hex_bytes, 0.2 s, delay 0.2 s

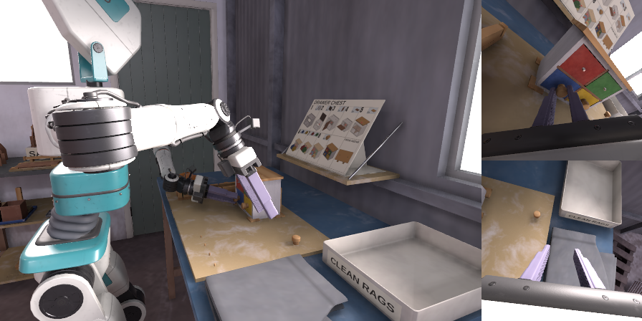R 59 265 633, 47 88 4, 36 -15 -92, 55. L -30 395 1057, 97 26 1, 22 -79 -58, 25. Base. Camera 448, 0 22 98, 100 0 0

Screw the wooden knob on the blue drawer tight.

80080080080080080092F7F8801807885812901D6C800800800
